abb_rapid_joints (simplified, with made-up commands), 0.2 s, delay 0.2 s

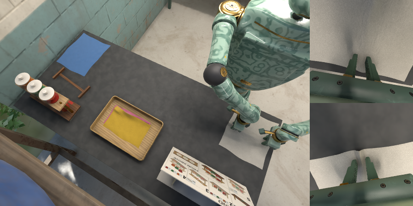R joints 95 -8 -127 89 -108 62 -9, 362 58 13, 0 0 -100, -100 0 0, 22. L joints 22 40 -37 117 86 -126 0, 365 240 13, 0 0 -100, -100 0 0, 21. Torso joints 343. Base. Camera 825 -182 1035, -33 -21 -92, -49 87 -2
T_ROB_R: MoveAbsJ [94.5,-8.3,-127.0,88.6,-108.4,62.5,-8.9], v10, fine, tool0;
T_ROB_R: g_MoveTo 21.6;
T_ROB_L: MoveAbsJ [21.9,40.3,-36.8,117.0,86.3,-125.8,-0.1], v10, fine, tool0;
T_ROB_L: g_MoveTo 21.3;
Set_torso [343.0];
Set_base [0.0,0.0,0.0];

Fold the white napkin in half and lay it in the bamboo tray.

T_ROB_R: MoveAbsJ [94.2,-8.4,-127.1,88.2,-108.4,62.4,-9.1], v10, fine, tool0;
T_ROB_R: g_MoveTo 12.9;
T_ROB_L: MoveAbsJ [21.7,40.1,-36.7,116.6,85.3,-125.3,-0.3], v10, fine, tool0;
T_ROB_L: g_MoveTo 12.6;
Set_base [0.0,0.1,0.0];
